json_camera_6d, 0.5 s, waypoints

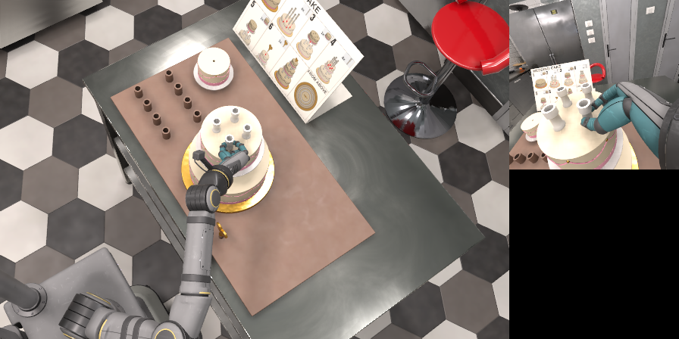R -61 -62 1415, -25 -52 82, 97 -19 18, 6, tips 14 25 104, 14 50 106, 6 37 53. Base. Camera 1570, 8 -38 -92
{"arm": {"position": [-0.061, -0.062, 1.415], "rotation": [-0.059, -0.834, -0.549, 0.966, -0.187, 0.180], "gripper": 0.006, "thumb": [0.014, 0.025, 0.104], "index": [0.014, 0.050, 0.106], "middle": [0.006, 0.037, 0.053]}, "base": [0.000, 0.000, 0.000]}

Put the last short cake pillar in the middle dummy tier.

{"arm": {"position": [-0.061, -0.062, 1.414], "rotation": [-0.059, -0.834, -0.548, 0.966, -0.187, 0.179], "gripper": 0.010, "thumb": [0.014, 0.022, 0.104], "index": [0.014, 0.053, 0.106], "middle": [0.006, 0.037, 0.053]}, "base": [0.000, 0.000, 0.000]}
